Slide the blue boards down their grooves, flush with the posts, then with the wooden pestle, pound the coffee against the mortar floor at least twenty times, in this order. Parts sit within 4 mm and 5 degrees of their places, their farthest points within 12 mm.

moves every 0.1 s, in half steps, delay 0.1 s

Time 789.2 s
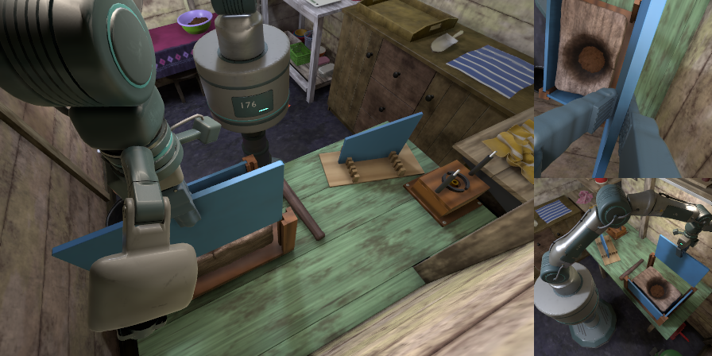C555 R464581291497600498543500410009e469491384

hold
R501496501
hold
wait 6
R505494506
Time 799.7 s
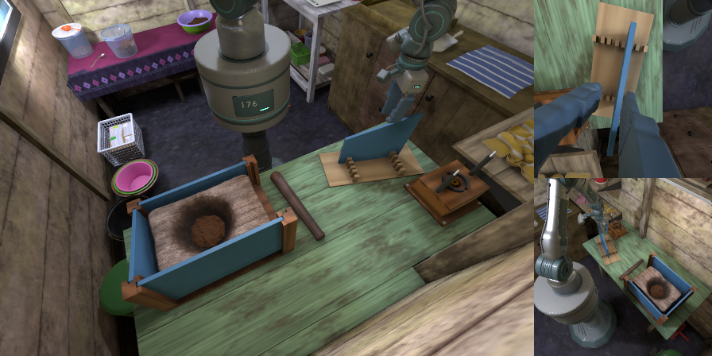C555 R583624393500600501493499600028e530486423

R508522512
R501524504
R497514503501500499500
hold
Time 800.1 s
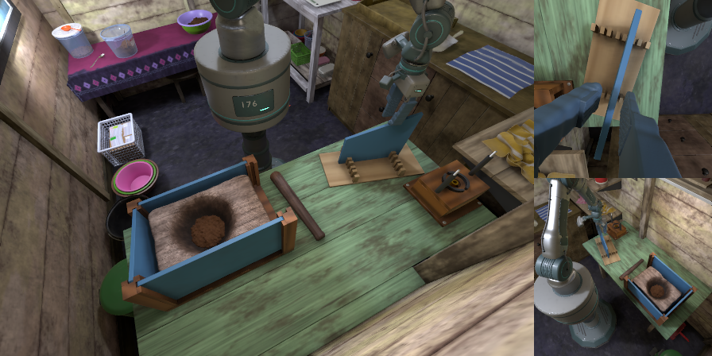C555 R585629395499600501486499599028e534489423

hold
R497498500
hold
hold
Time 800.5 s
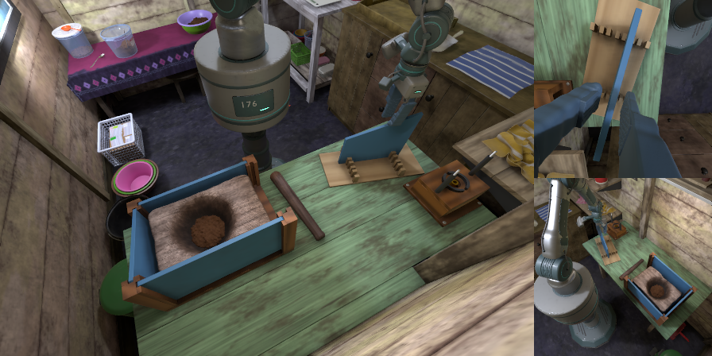C555 R585629395500600501485499599028e534489423

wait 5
R494496500
hold
hold
hold
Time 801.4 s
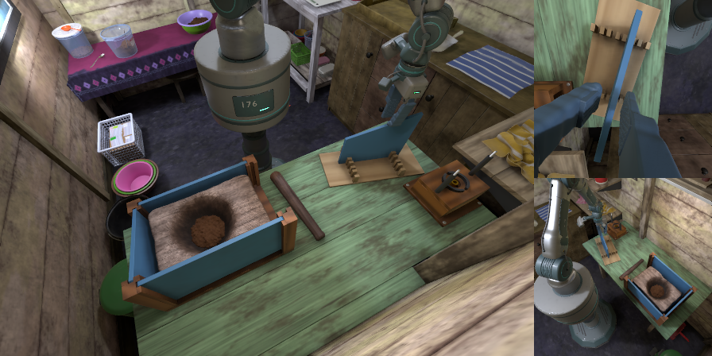C555 R584629395500600501486499599028e534489423

R497506503
R497514503
R497528500
R499538499
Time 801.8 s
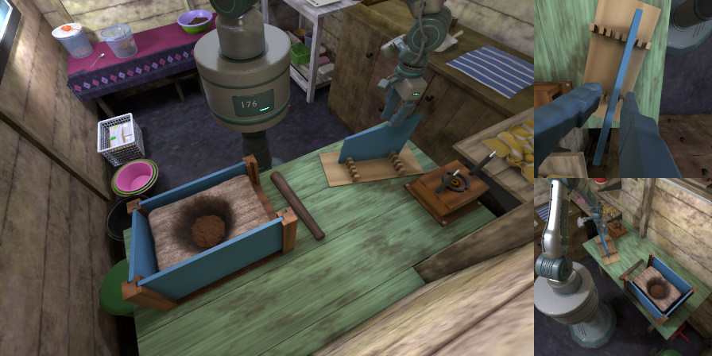C555 R584631395500600501486499599028e535490422

R497544497
R497540497499500499500
R497530500
R497518500
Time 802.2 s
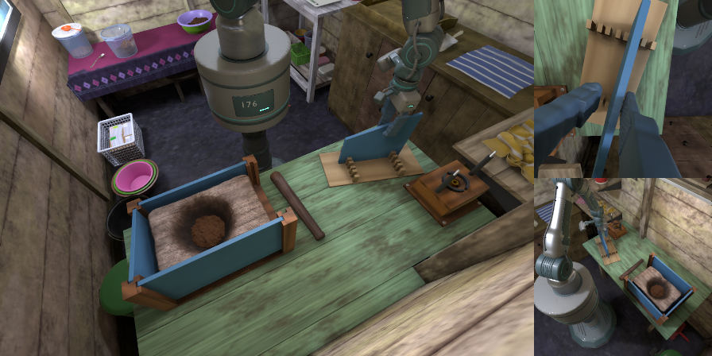C555 R584640394500600501486499599028e539496419

R497508500
hold
hold
R497496503500500500472
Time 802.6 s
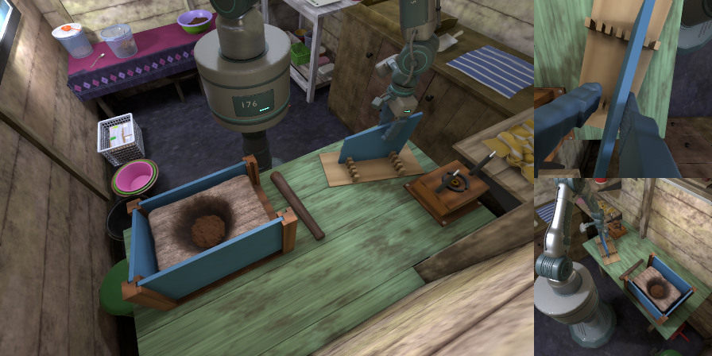C555 R584643393500600501486499599028e540498418

hold
hold
hold
hold
hold
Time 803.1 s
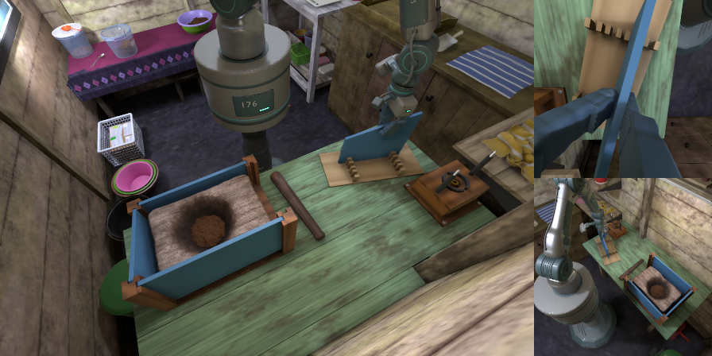C555 R584643393500600501486499599009e540498418

hold
hold
R499484501
R499466501
R499442501
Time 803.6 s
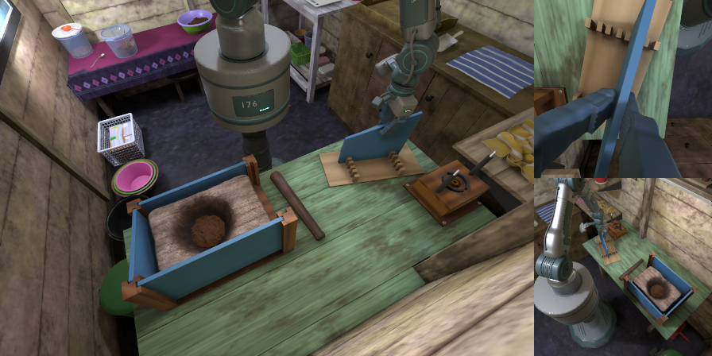C555 R584642393500600501485499599009e540497419

R494428500
R478432491500506500500
R458446478500514500500
R435454465500522500500
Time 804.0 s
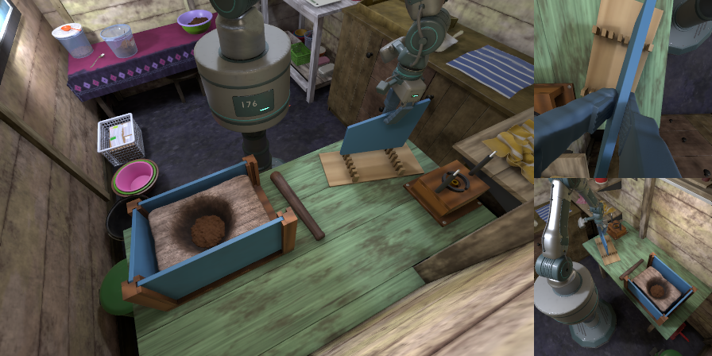C555 R582629393500600501487499599009e533489422

R418452456500526500500
R410450452500528500500
R410450452499530501500
R413450452499530501500
